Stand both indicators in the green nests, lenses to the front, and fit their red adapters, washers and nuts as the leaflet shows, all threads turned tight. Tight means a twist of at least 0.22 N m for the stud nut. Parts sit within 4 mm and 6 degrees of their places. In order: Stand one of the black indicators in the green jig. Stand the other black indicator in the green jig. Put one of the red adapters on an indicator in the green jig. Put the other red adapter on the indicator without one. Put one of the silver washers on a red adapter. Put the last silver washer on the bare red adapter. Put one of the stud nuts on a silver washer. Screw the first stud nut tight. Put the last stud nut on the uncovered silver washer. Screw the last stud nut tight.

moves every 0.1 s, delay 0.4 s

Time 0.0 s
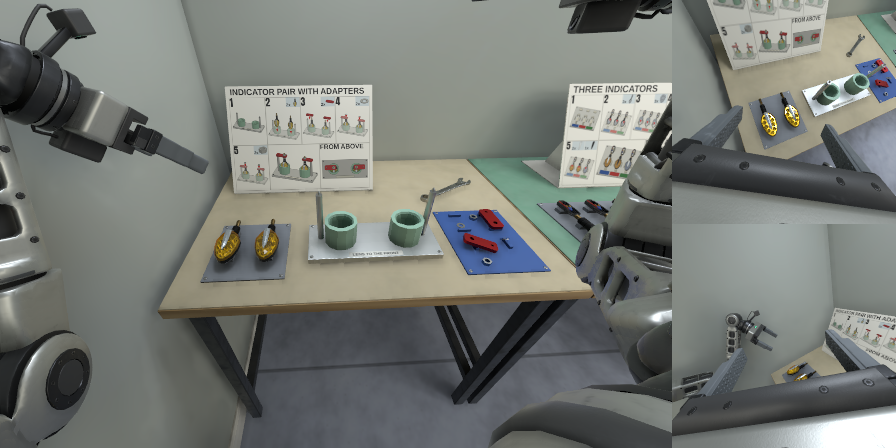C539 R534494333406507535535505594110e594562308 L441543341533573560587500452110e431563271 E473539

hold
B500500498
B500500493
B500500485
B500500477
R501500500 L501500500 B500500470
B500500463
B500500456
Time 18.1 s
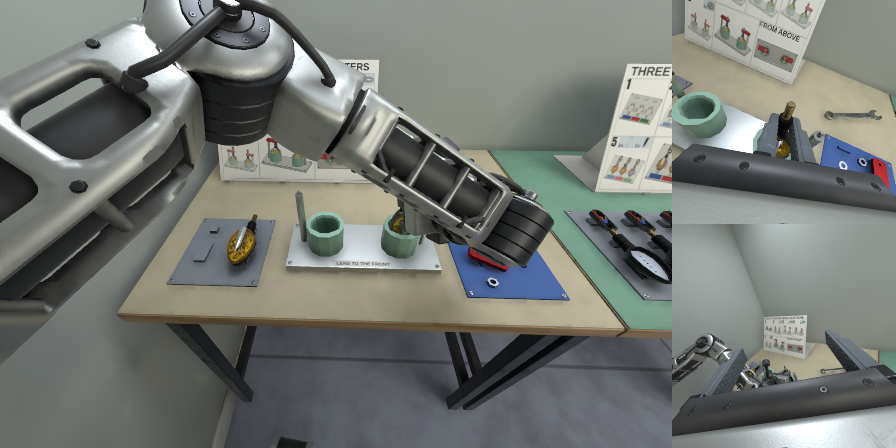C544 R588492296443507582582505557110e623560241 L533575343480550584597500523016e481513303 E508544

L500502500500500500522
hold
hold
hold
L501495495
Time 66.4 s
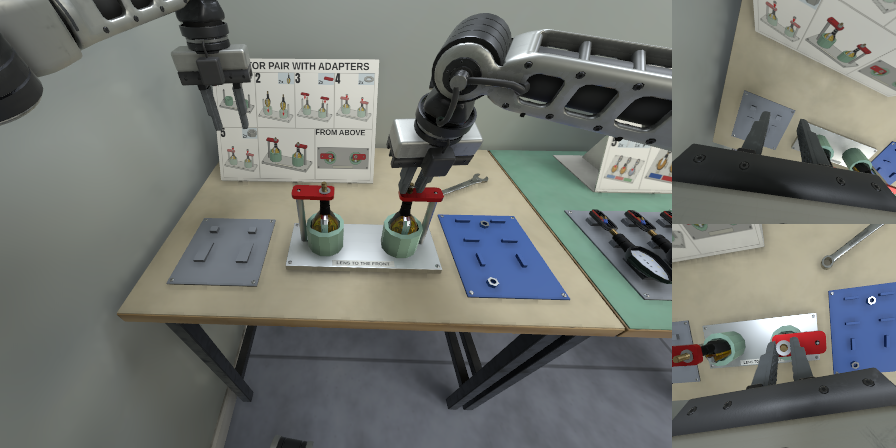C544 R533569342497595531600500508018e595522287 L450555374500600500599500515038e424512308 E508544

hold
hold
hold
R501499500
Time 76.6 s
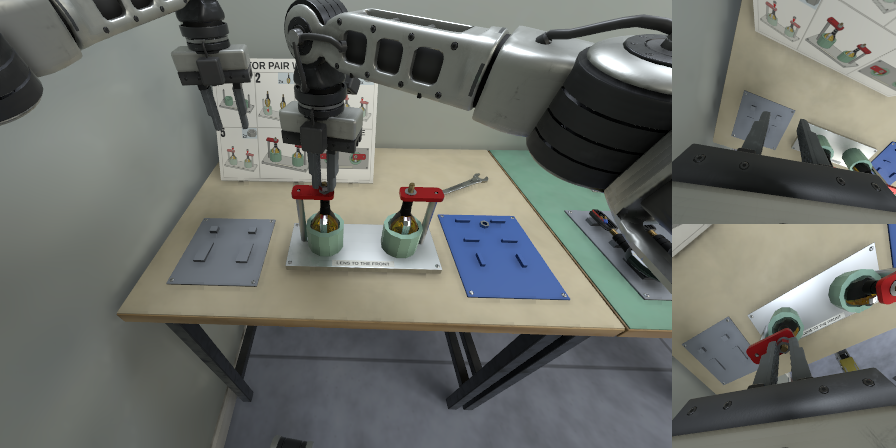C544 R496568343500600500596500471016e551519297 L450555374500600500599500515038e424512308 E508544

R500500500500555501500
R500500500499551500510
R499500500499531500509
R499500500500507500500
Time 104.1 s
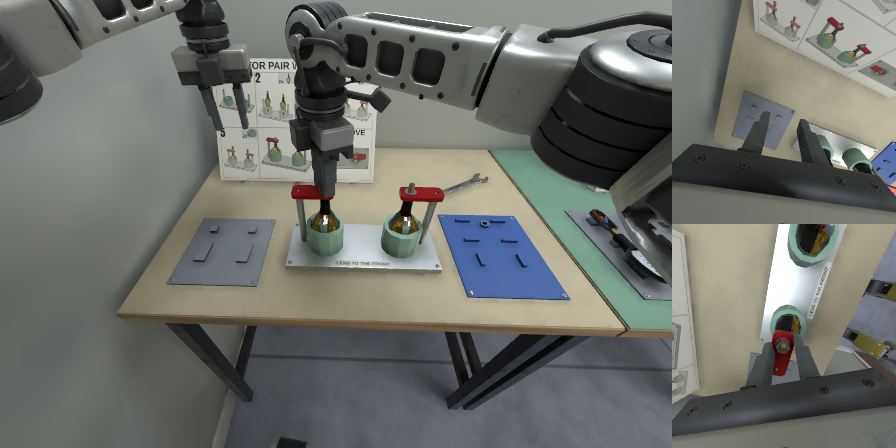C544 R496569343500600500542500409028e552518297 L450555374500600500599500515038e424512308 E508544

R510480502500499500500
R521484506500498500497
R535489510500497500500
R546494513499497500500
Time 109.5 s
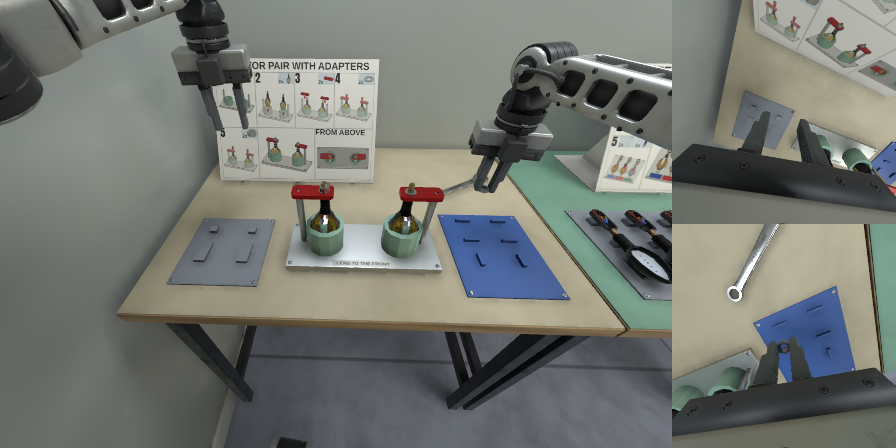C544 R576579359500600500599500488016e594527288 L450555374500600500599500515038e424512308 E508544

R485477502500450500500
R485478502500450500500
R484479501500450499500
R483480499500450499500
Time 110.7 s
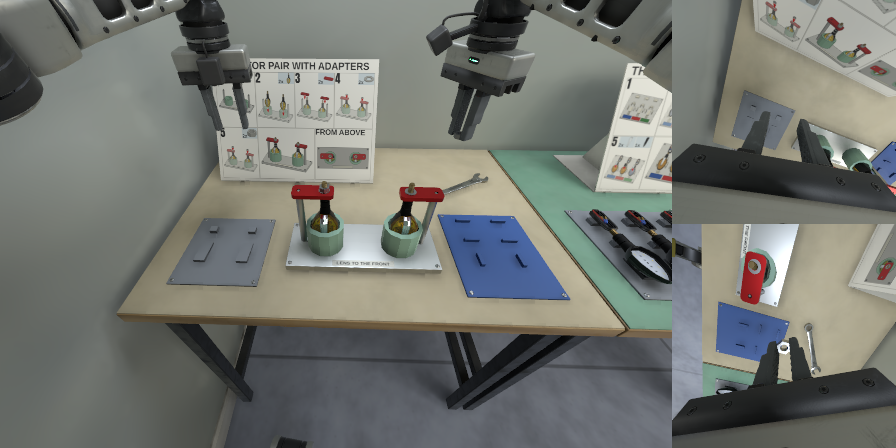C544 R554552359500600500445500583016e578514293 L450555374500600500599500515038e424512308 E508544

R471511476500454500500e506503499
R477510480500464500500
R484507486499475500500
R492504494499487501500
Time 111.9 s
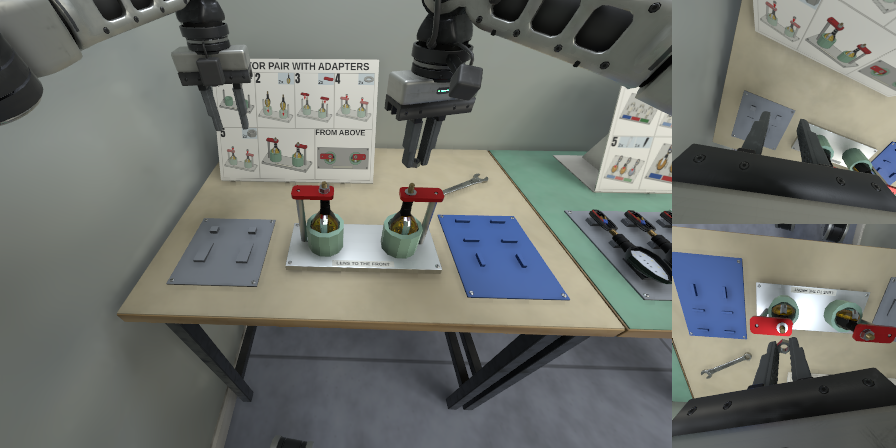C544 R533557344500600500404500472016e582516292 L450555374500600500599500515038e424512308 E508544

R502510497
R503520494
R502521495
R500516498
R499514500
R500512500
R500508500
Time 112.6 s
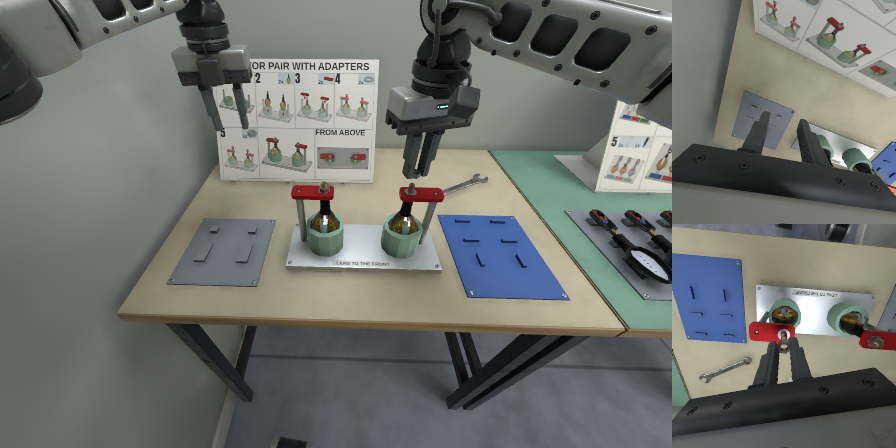C544 R534562342500600500404500473016e584518292 L450555374500600500599500515038e424512308 E508544

hold
R500501500
hold
R500501500500504500500
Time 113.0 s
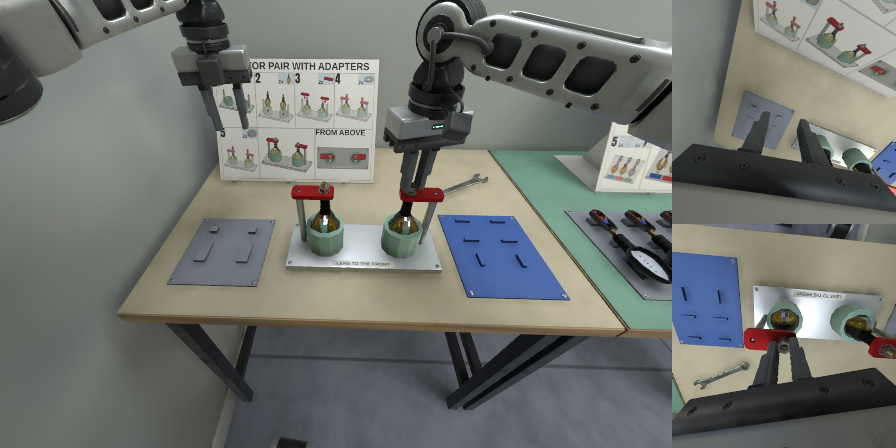C544 R533568342500600500404500473016e585521292 L450555374500600500599500515038e424512308 E508544

R500501500500523500500
R500501500500544500500
R500501500500553500500
R500501500500555500500
R500501500500555500500
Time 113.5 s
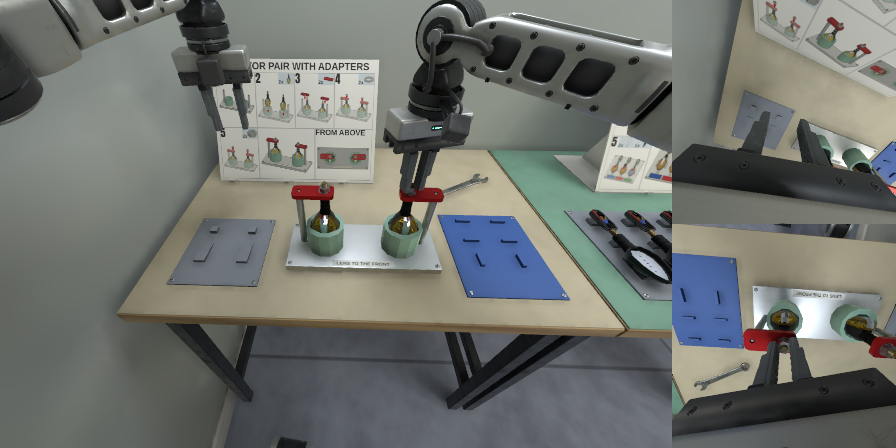C544 R533568342500600500403500475016e585522292 L450555374500600500599500515038e424512308 E508544

R501501500500555500500
R501501500500555500500
R500501500500556500500
R500501500500555500500e499494500
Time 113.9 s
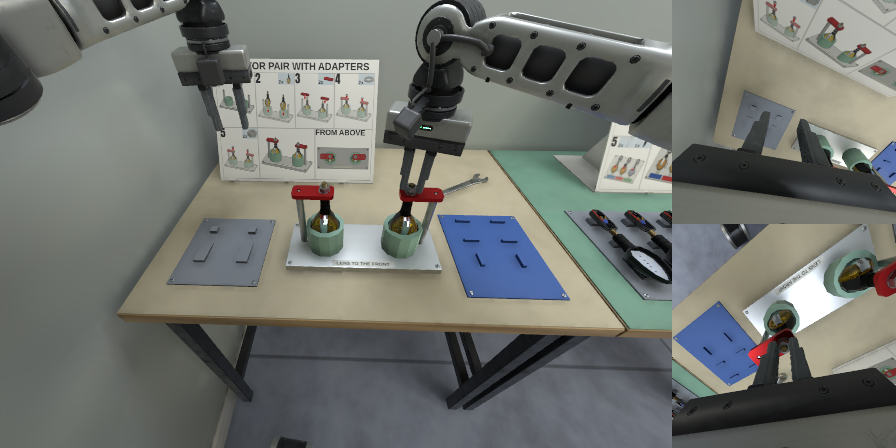C544 R533568342500600500411500546016e585521292 L450555374500600500599500515038e424512308 E508544

R500501500500555500500
R500501500499555500500
R501501500499555500500
R501501500500555500500
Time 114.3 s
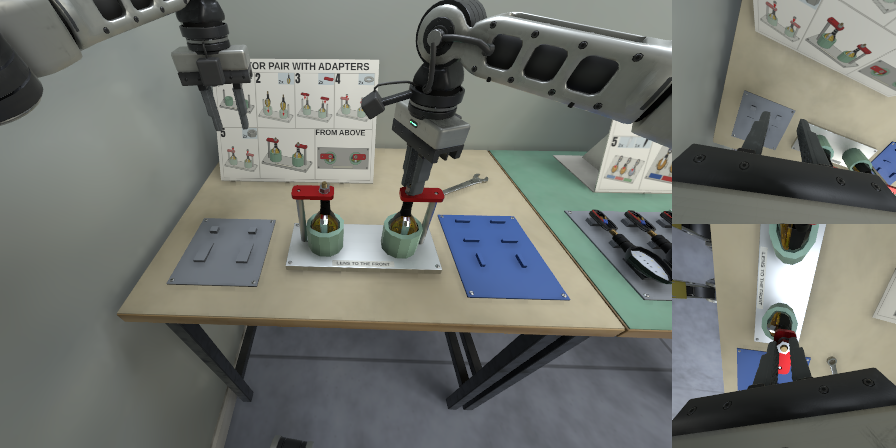C544 R533568342500600500476500597016e585521292 L450555374500600500599500515038e424512308 E508544

R500501500500555500500
R500501500499555500500
R500501500499555500500
R500501500500555499500
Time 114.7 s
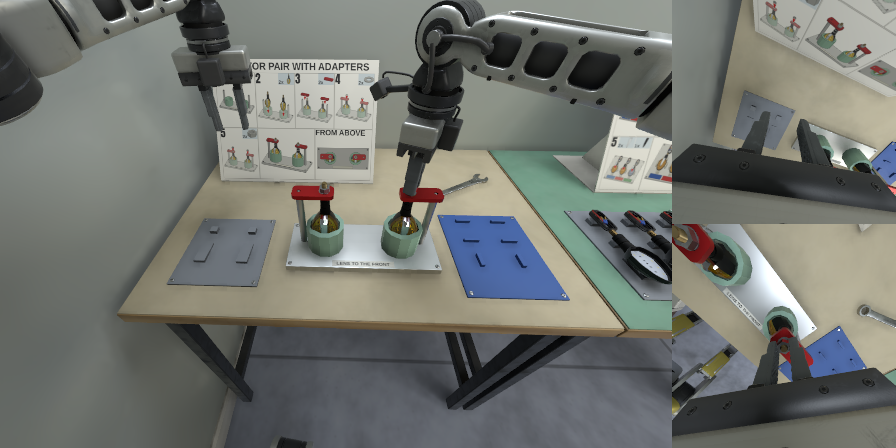C544 R533568342500600500556500583016e585519292 L450556374500600500599500515038e424512308 E508544

R500500499500554499500
R500500500500554500500
R500500500500555500500e499493499
R500500500500555500500
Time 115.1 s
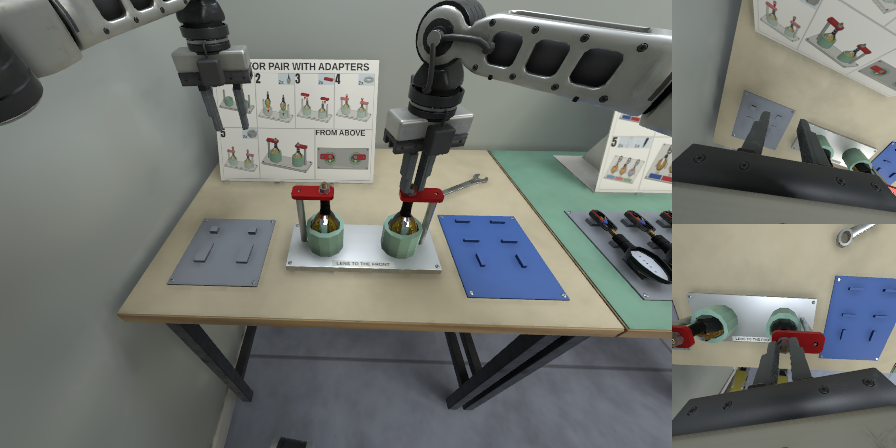C544 R534568342499600500599501514016e585518291 L450556374500600500599500515038e424512308 E508544

R500500500500555500500
R500500500500555500500
R500500500500555500500
R500500500500555500500
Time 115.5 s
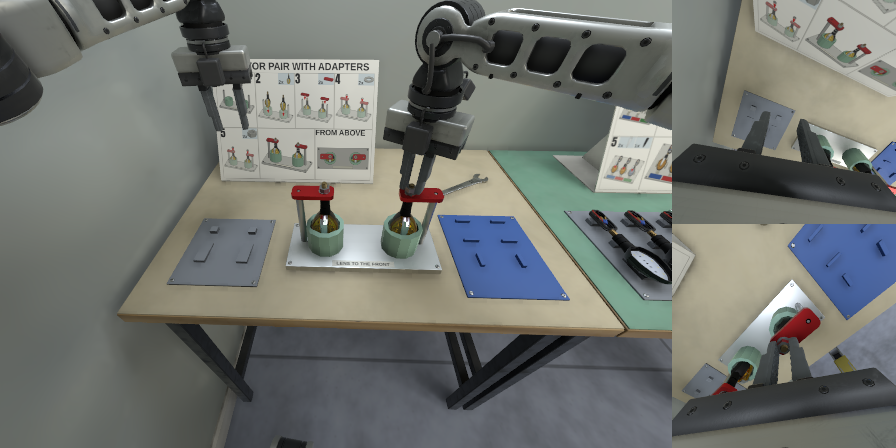C544 R534568342500600500583500445016e585516291 L450556374500600500599500515038e424512308 E508544

R500500500500551500510
R500500500500532500509
hold
hold
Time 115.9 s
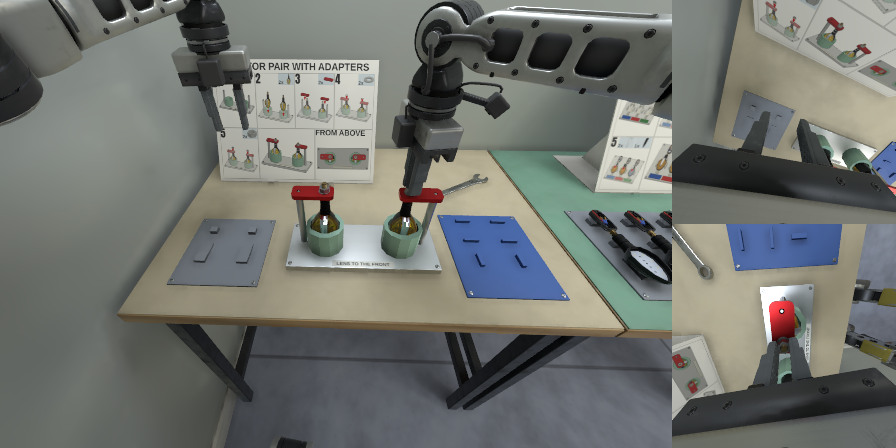C544 R533568342500600500514500401016e585514291 L450556374500600500599500515038e424512308 E508544

R500500500500496500500
R500500500500477500500
R500500500500456500500
R500500500500447500500
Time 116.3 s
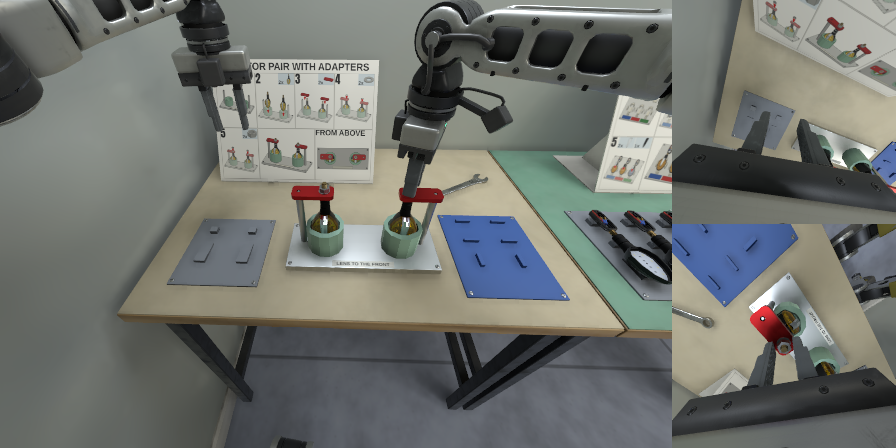C544 R534568342500600500456500410025e584513291 L450556374500600500599500515038e424512308 E508544

R500500500500445500500
R500500500500445500500
R500500500500445500500
R501501500500445500500
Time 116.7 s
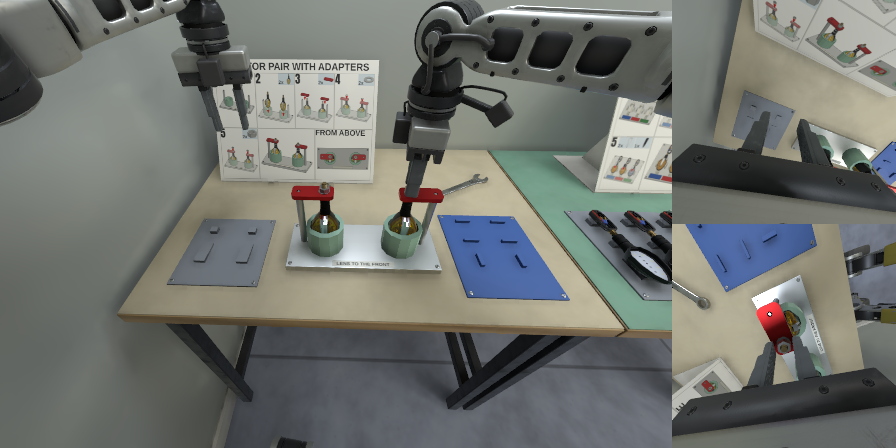C544 R533568342500600500489500401025e585514291 L450556374500600500599500515038e424512308 E508544

R500500500500445500500
R500500500500445500500
R500500500500445500500e500501500
R500500500500445500500
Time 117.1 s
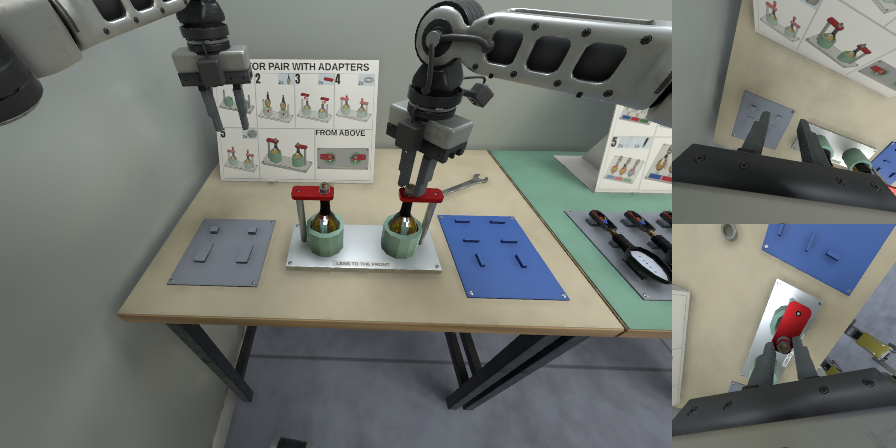C544 R533568342500600500567500425025e585516291 L450556374500600500599500515038e424512308 E508544

R500500500500445500500
R500500500500445500500
R500500500500446500500
R500500500500446500500
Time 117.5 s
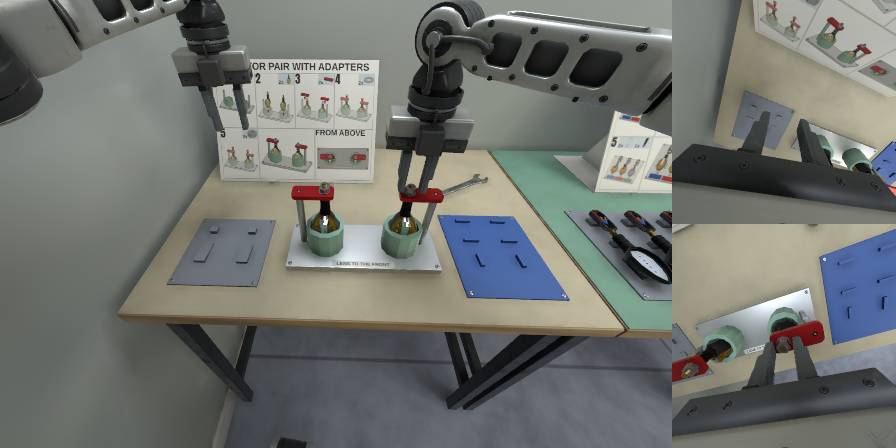C544 R534568342500600500599500489025e585518291 L450556374500600500599500515038e424513308 E508544

R500500500500445500500
R500500500500445500500
R500500500500445500500
R500500500500445500500
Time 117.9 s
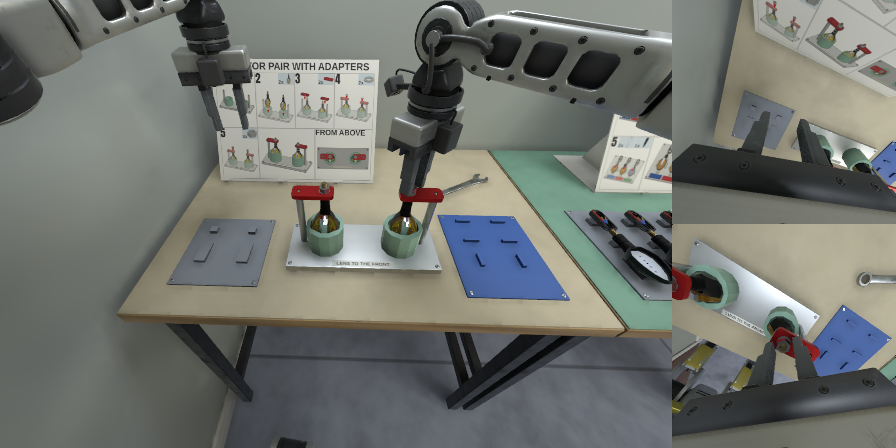C544 R534568342500600500567500574025e585519292 L450555374500600500599500515038e424512308 E508544

R500500500500449500500
R500500500500468500500
hold
hold
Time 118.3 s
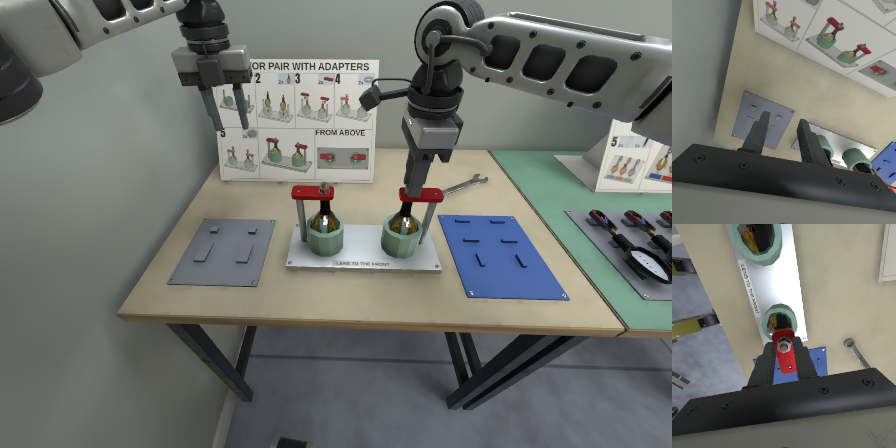C544 R534568342500600500490500600025e585520292 L450555374500600500599500515038e424512308 E508544

hold
R500501500500500500475
hold
R500500500
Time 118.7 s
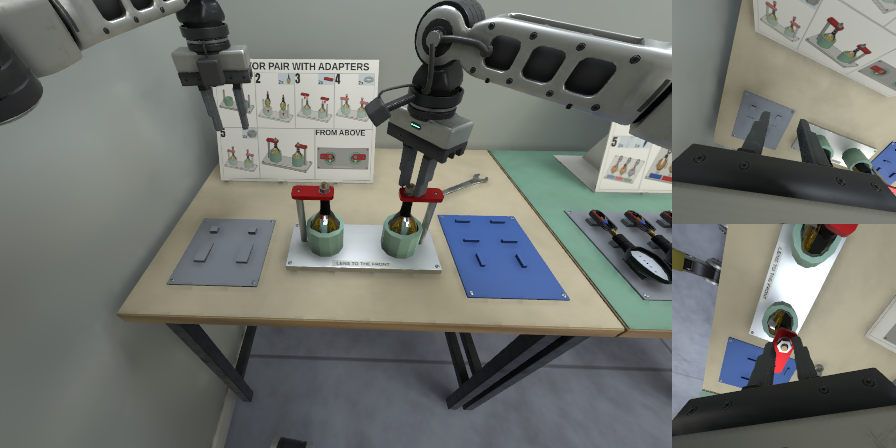C544 R534568342500600500444500583025e585521292 L450556374500600500599500515038e424512308 E508544

hold
R500500500500513500500
R500500500500535500500
R500500500500550500500e500494499
R500500500500554500500
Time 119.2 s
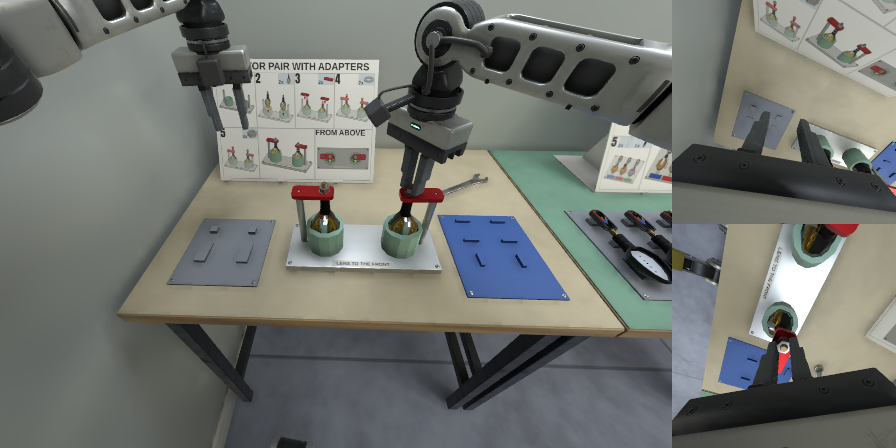C544 R534568342500600500444500583016e585521292 L450556374500600500599500515038e424512308 E508544

R500500500500554500500
R500500501500555500500
R500500501500555500500
R500500500501555500500
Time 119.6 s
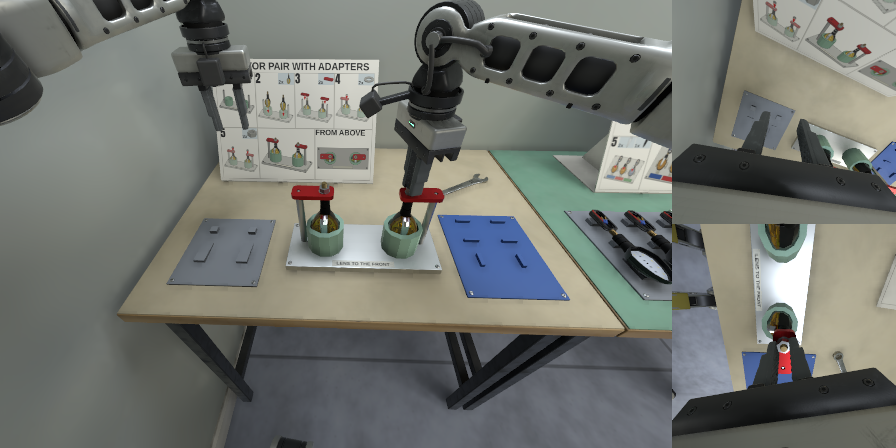C544 R534568342500600500486500599016e585520292 L450556374500600500599500515038e424512308 E508544

R500499500501555500500
R500499501500555500500
R500499501500555500500
R500500500501555499500
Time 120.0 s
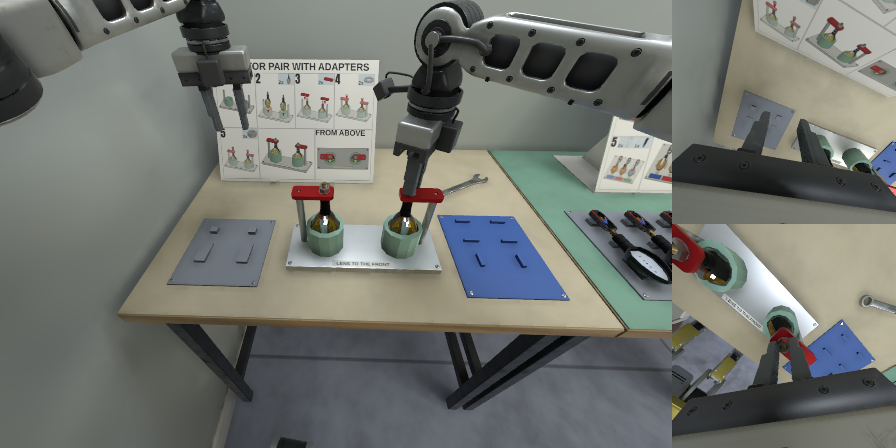C544 R534568342500600499564501577016e585519292 L450556374500600500599500515038e424512308 E508544

R501500500501555499500e501494498
R501500501500555500500
R501500501500555500500
R500499500500555499500
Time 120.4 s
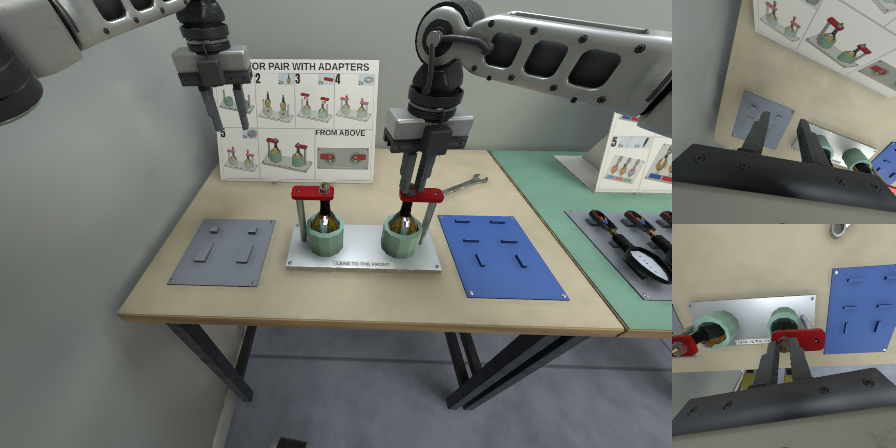C544 R533568342499600499600501504016e585518292 L450556374500600500599500515038e424512308 E508544

R500499500500555499500
R500500500500555500500
R500500500500554500500
R500500500500554500500e498492499
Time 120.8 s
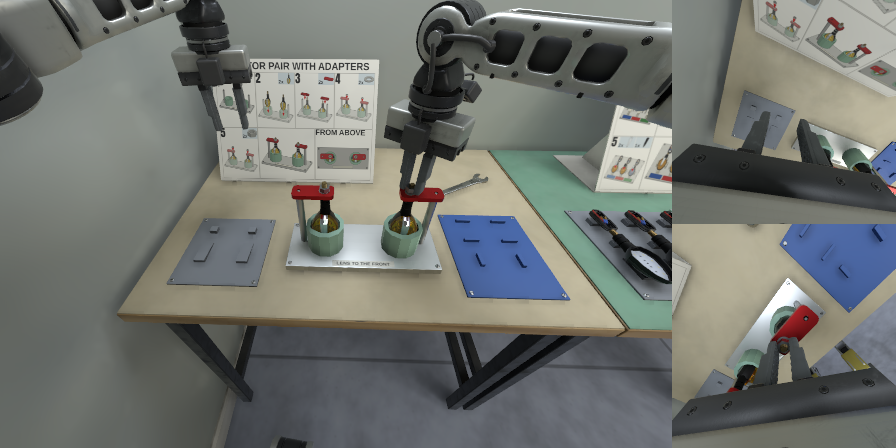C544 R533568342499600500570500428016e585516291 L450555374500600500599500515038e424512308 E508544

R500500500500543500510
R500499500500521500509
hold
R500500500
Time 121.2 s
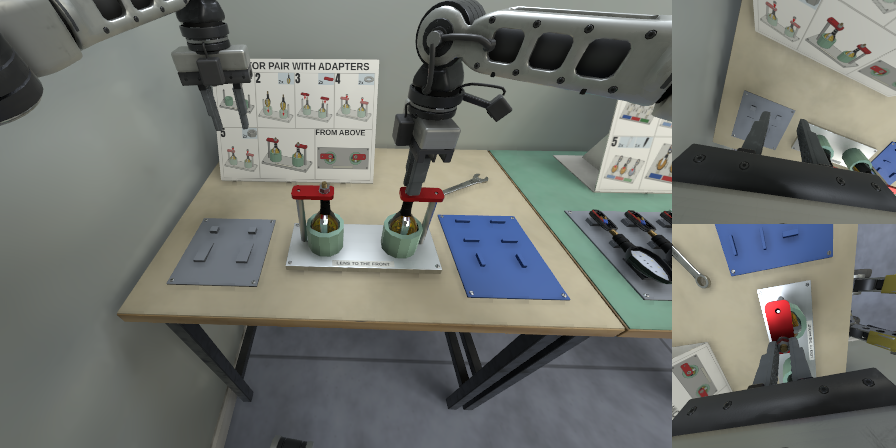C544 R533568342500600500494500400016e585514291 L450555374500600500599500515038e424512308 E508544

R500500500500487500500
R500500500500466500500
R500500500500452500500
R500501500500447500500
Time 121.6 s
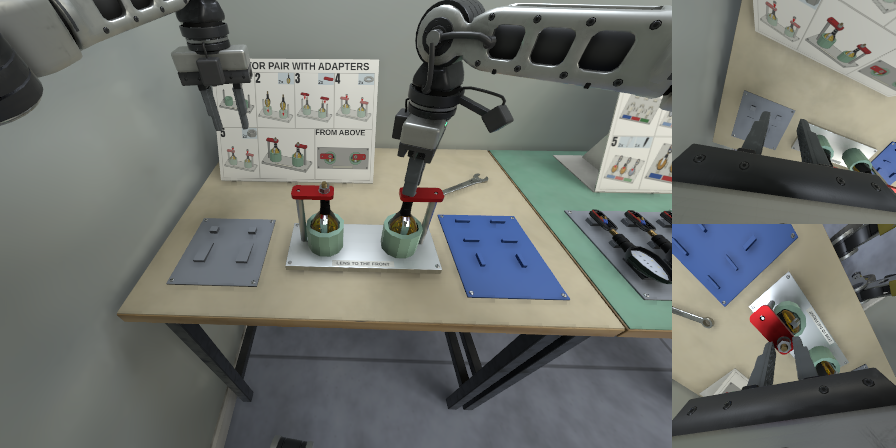C544 R533568342500600500456500410025e584512290 L450555374500600500599500515038e424512308 E508544

R500501500500447500500
R501500500500447499500
R500500500500447500500
R499500499500447500500
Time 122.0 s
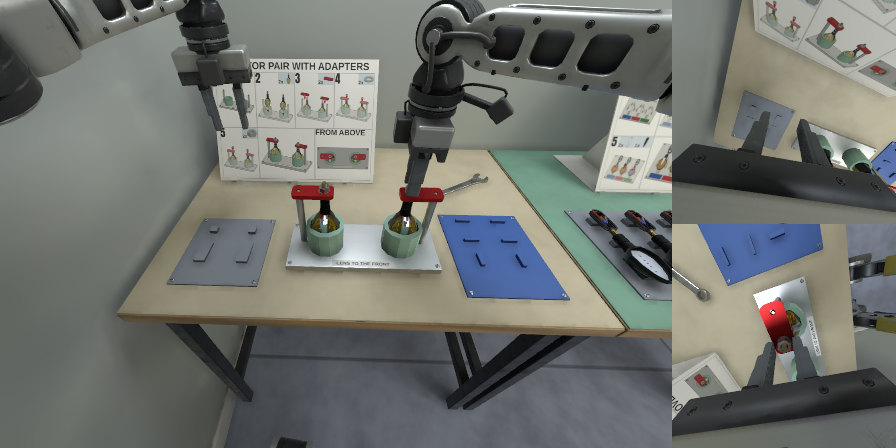C544 R533568342500600500498500400025e585514291 L450555374500600500599500515038e424512308 E508544

R500500500500447500500
R500500500500447500500
R500500500500447500500
R500500500500447500500
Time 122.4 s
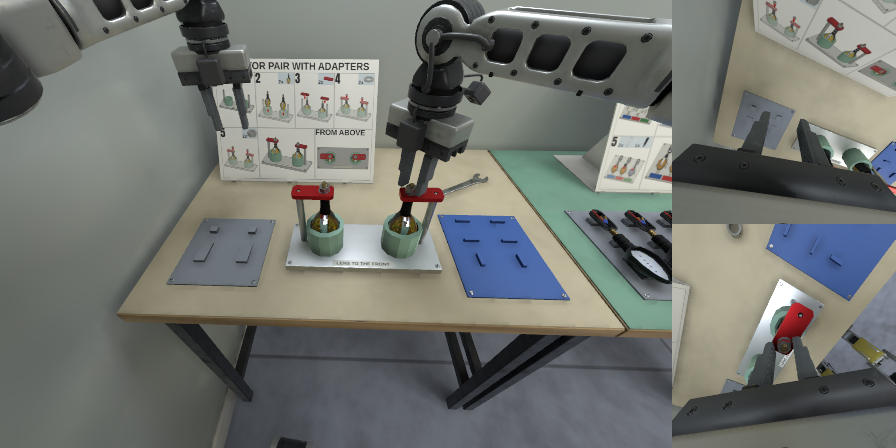C544 R533568342500600500571500430025e585516291 L450555374500600500599500515038e424512308 E508544

R500500500500447500500
R500500500500447500500
R500500500500447500500
R500500500500447500500e501499499
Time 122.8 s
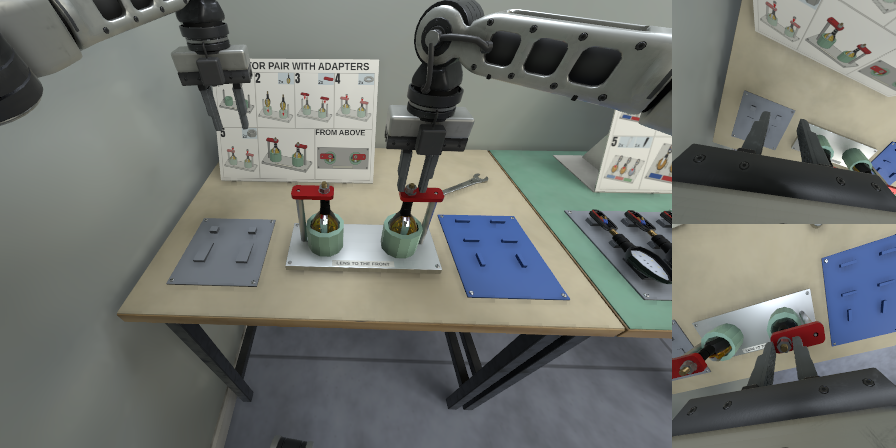C544 R533568342500600499600500503025e585518292 L450555374500600500599500515038e424512308 E508544

R500500500500447500500
R500500500500447501500
R500500500500447501500
R501500500500447500500
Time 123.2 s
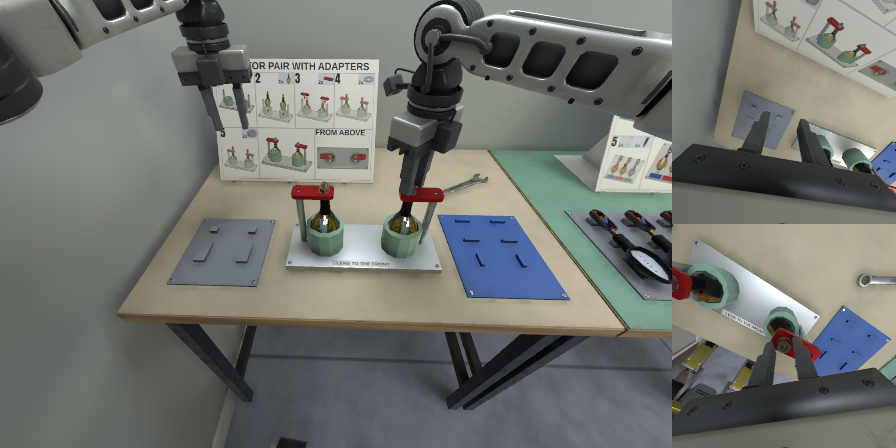C544 R533568342501600500567500574025e585519292 L450555374500600500599500515038e424512308 E508544

R500501500500455500500
R500501500500469500500
R500501500500483500500
R500501500500493500500
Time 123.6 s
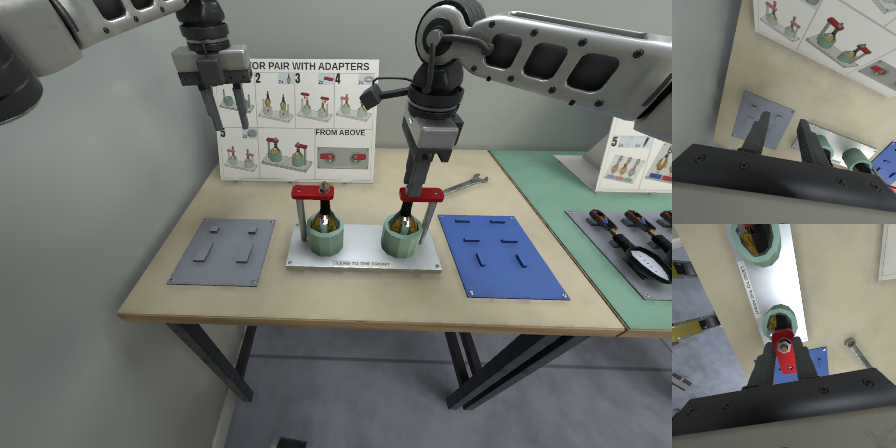C544 R533568342500600500492500600025e585520292 L450555374500600500599500515038e424512308 E508544

hold
hold
R500500500500500500475
hold
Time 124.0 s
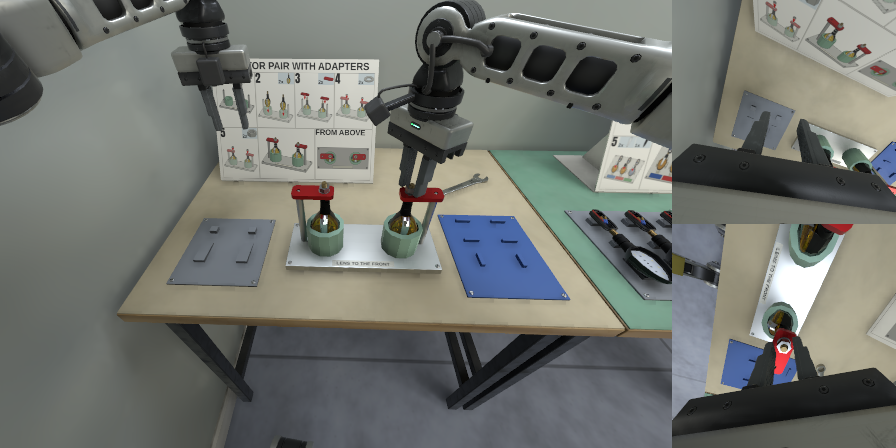C544 R534568342500600500445500584025e585521292 L450555374500600500599500515038e424512308 E508544

hold
hold
R500500500500504500500
R500500500500524500500
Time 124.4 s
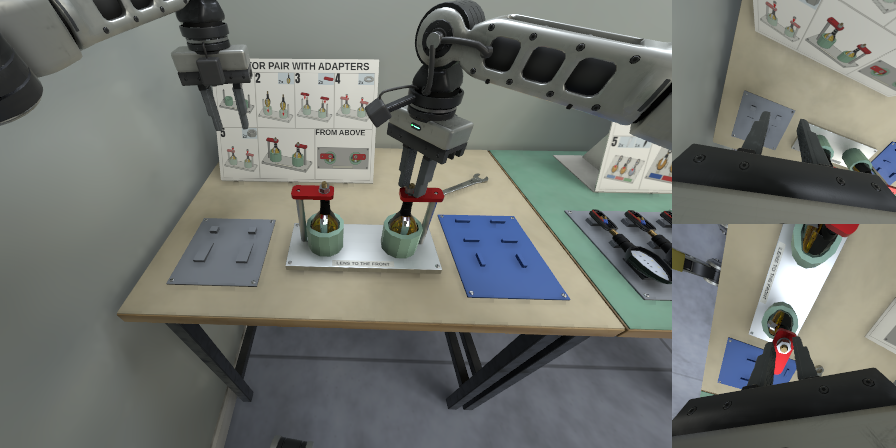C544 R534568342500600500444500583017e585521292 L450555374500600500599500515038e424512308 E508544

R500500500500544500500
R500500500500553500500
R500500500500555500500
R500500500500555500500
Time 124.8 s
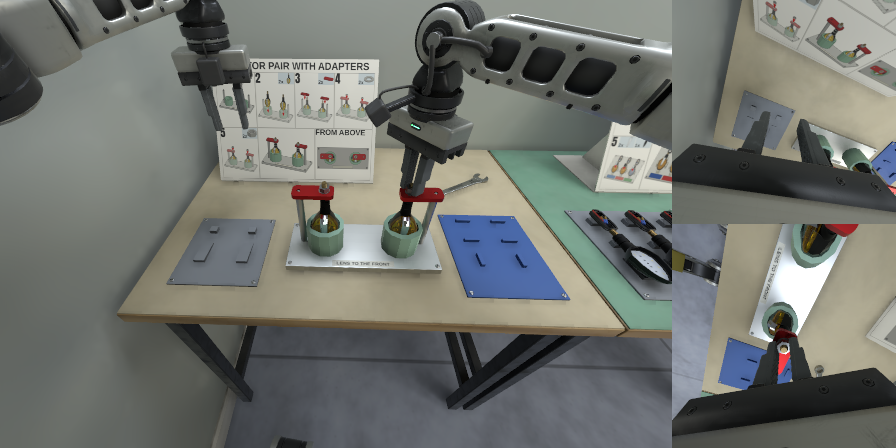C544 R534568342500600500446500584016e585521292 L450555374500600500599500515038e424512308 E508544

R500500500500555500500
R500500500500555499500e499493499
R500500500500555499500
R500500500500555500500
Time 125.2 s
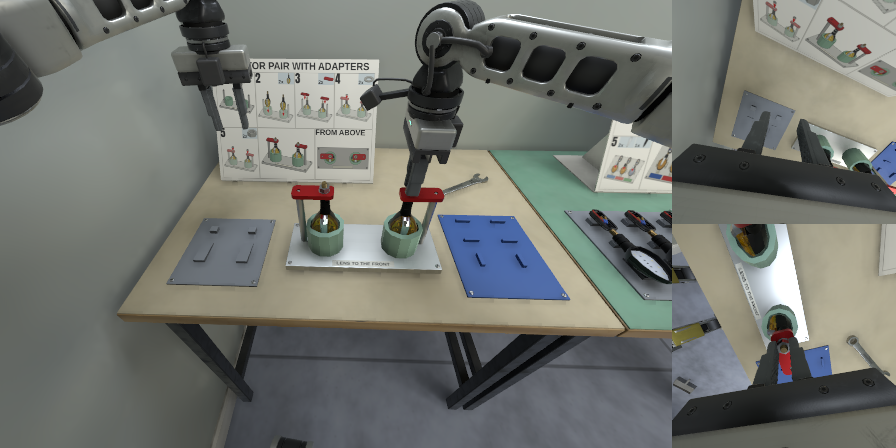C544 R533568342500600500517500599016e585520292 L450555374500600500599500515038e424512308 E508544

R501500500500555500500
R501500500500555500500
R500500500500555500500
R500500500500554499500
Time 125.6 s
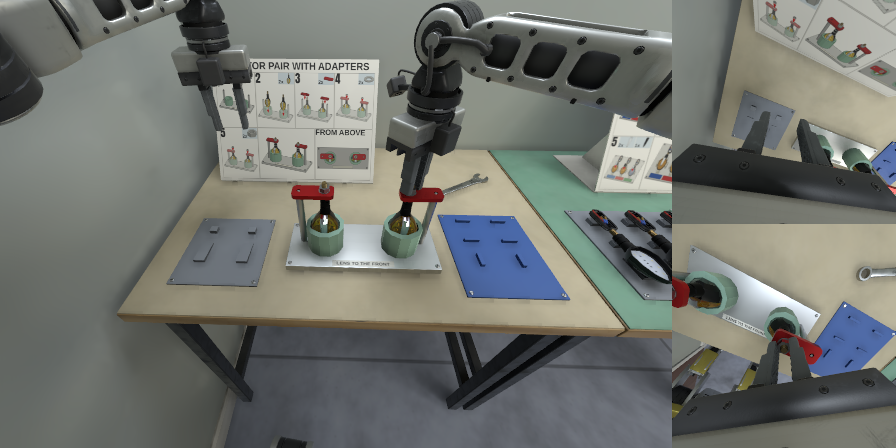C544 R533568342500600500585500553016e585518292 L450555374500600500599500515038e424512308 E508544

R500499500500554499500
R500499500500555500500
R500499500500555500500
R500500500499555500500
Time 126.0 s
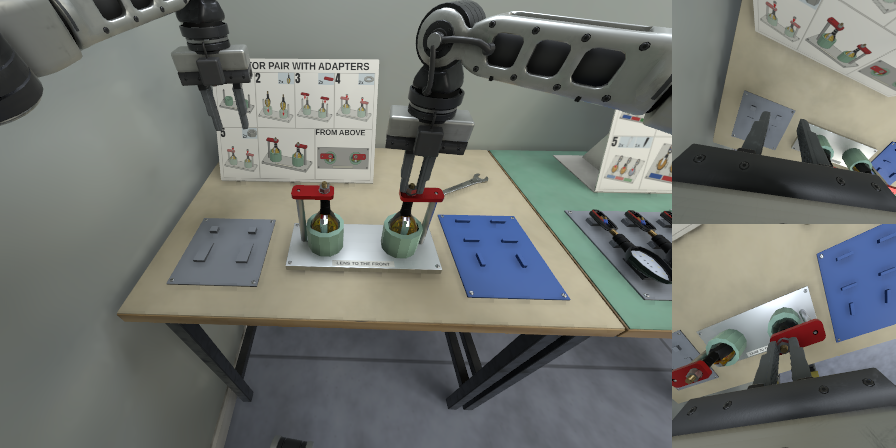C544 R533568342499600500596501473016e585517291 L450555374500600500599500515038e424512308 E508544

R500500500499555500500
R500500500500555500500e498491499
R500500500500551500510
R500499500500532500509
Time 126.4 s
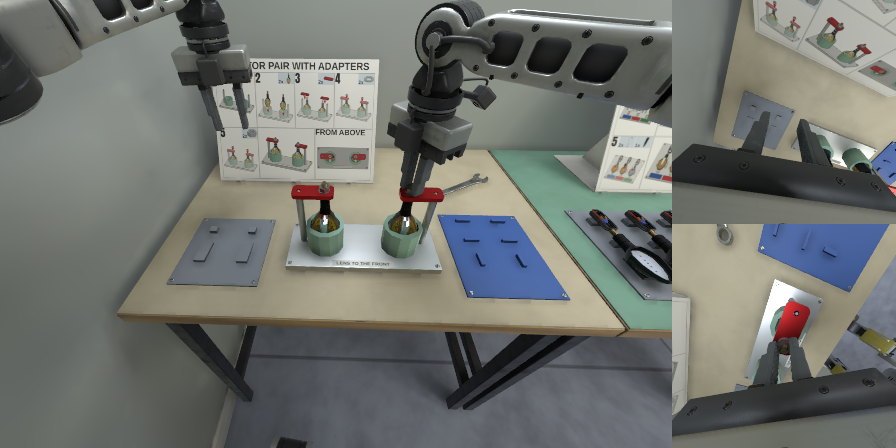C544 R533568342500600500545500411016e585516291 L450555374500600500599500515038e424512308 E508544

hold
hold
R500500500500496500500
R500500500500477500500
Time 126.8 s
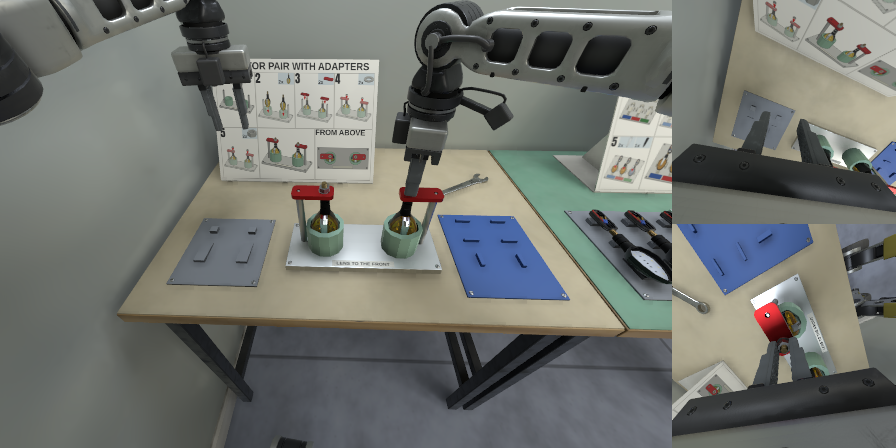C544 R533569342500600500465500406024e584513291 L450555374500600500599500515038e424512308 E508544

R500500500500456500500
R500501500500447500500
R500501500500445500500
R501500500500445500500
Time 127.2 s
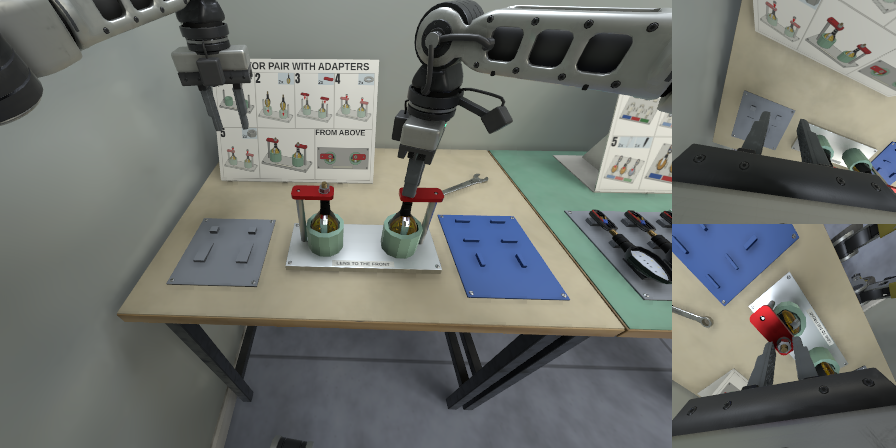C544 R533568342500600500458500409025e584513291 L450555374500600500599500515038e424512308 E508544

R501500500500445500500
R500500500500445500500
R500500500500445500500
R499500500500445500500
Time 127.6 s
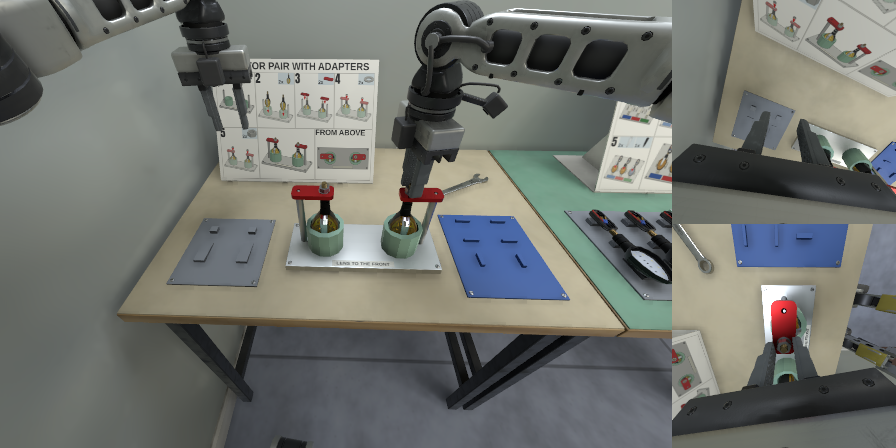C544 R533569342500600500531500405025e585515291 L450555374500600500599500515038e424512308 E508544

R499500500501445500500
R500500500501445500500
R501500500500445500500
R500500500500446500500
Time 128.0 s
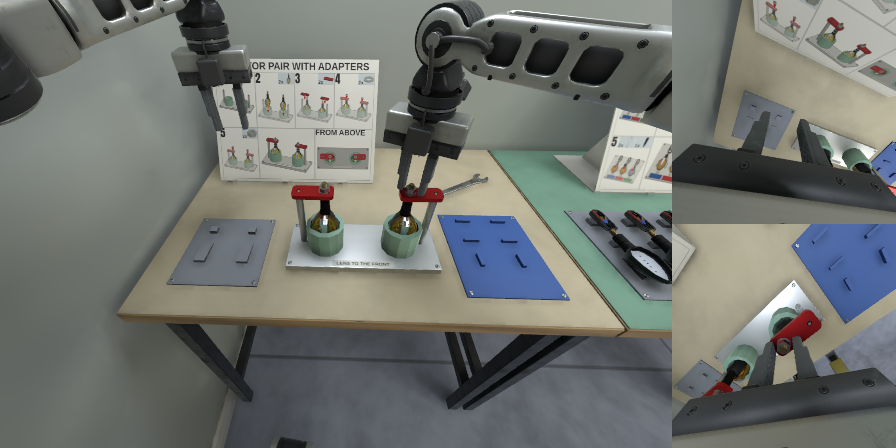C544 R534568342500600499591500459025e585517291 L450555374500600500599500515038e424512308 E508544

R500500500500446500500
R500500500500445500500
R500500500500445500500
R500500500500445500500
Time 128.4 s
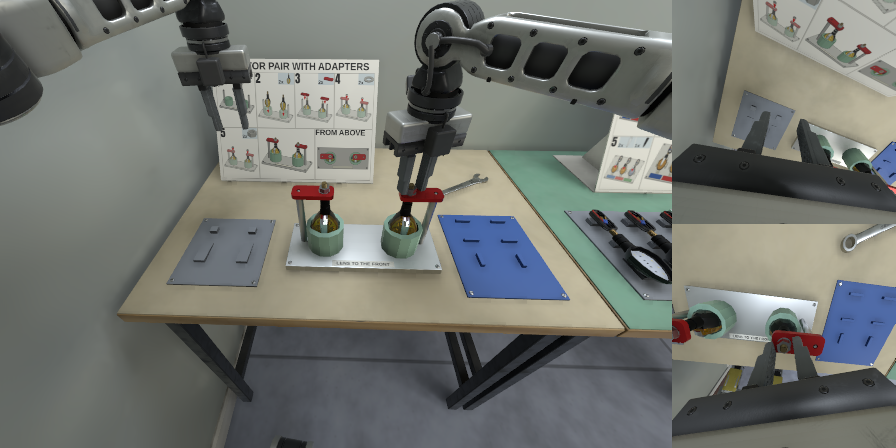C544 R534568342500600500591500541025e585519292 L450555374500600500599500515038e424512308 E508544

R500500500500445500500
R500500500500445500500
R500500500500449500500
R500500500500468500500
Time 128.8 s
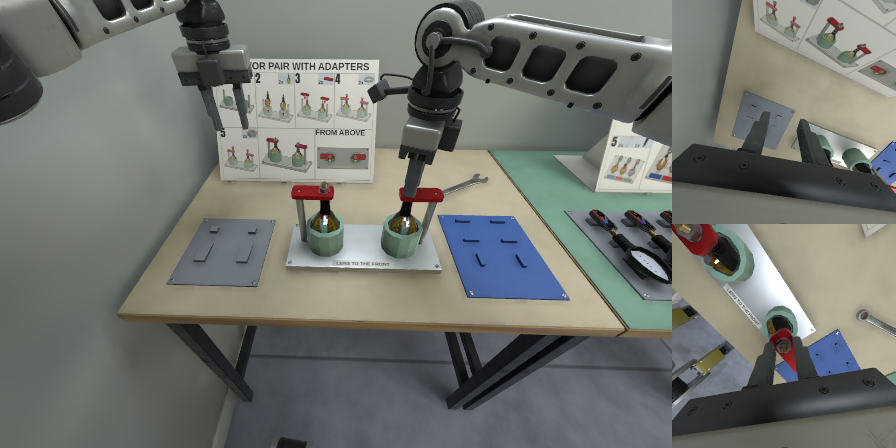C544 R534568342500600500541500591025e585520292 L450555374500600500599500515038e424512308 E508544

hold
hold
hold
R500500500500500500475
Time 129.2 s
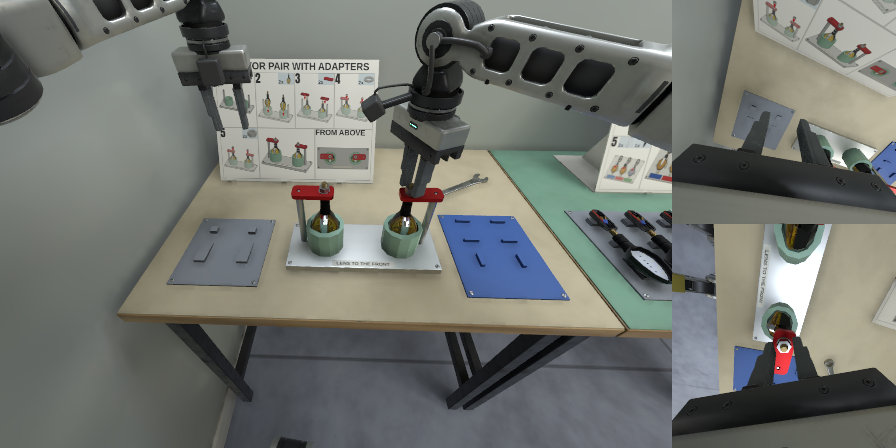C544 R534568342500600500452500588025e585522292 L450555374500600500599500515038e424512308 E508544

hold
hold
hold
R500500500500513500500e500494499
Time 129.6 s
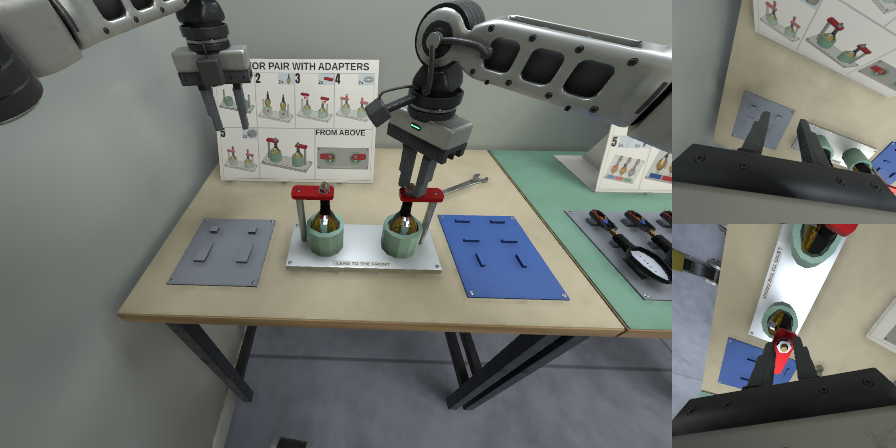C544 R534568342500600500444500583025e585522292 L450555374500600500599500515038e424512308 E508544

R500500500500535500500
R500500500500550500500
R500500500500554500500
R500500500500554500500
